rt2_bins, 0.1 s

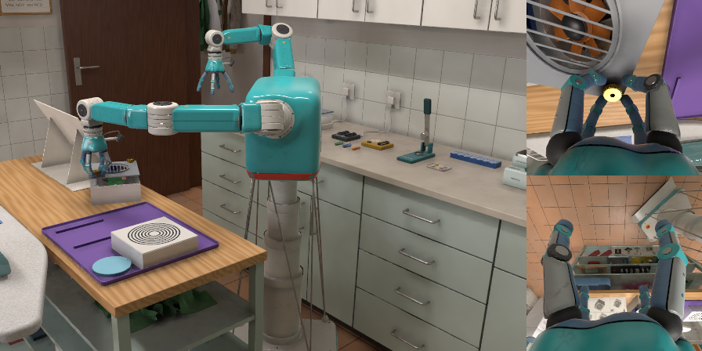R 326 -419 288, 0 0 -100, 0 100 0, 126, tips 0 -73 123, 72 0 123, 0 72 123, -72 0 123. L 621 220 113, 0 1 -100, -99 14 0, 33, tips 0 23 123, 23 0 123, 0 -23 123, -23 0 123. Base. Camera -89 1948 710, 8 -94 -32, -100 -9 1

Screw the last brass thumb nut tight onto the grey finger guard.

0 128 128 128 128 128 128 0 128 128 128 128 128 128 128 128 128 128 128 128 129 128 128 128 128 170 189 128 128 128 128 128 128 128 128 128 128 128 128 128 128 128
